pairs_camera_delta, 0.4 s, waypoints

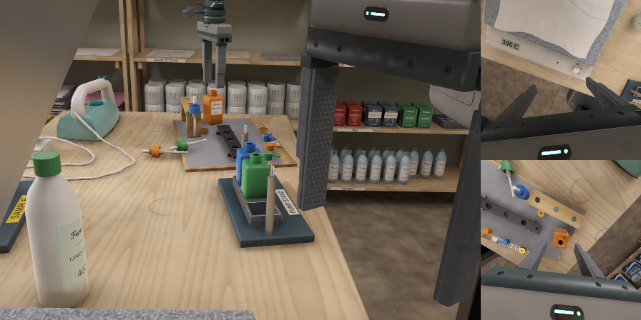R -79 -232 1365, -3 93 36, -50 -33 80, 71. L 96 52 339, -3 93 36, -51 -33 80, 128. Base. Camera 1278, 3 -93 -36

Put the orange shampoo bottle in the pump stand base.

R: position x=-1 y=+35 z=+12 rotation rx=+0.1 ry=+0.5 rz=+0.1 | L: position x=+0 y=+0 z=+0 rotation rx=+0.1 ry=+0.0 rz=+0.0 | base forward=+0 left=+0 turn_left=+0.0
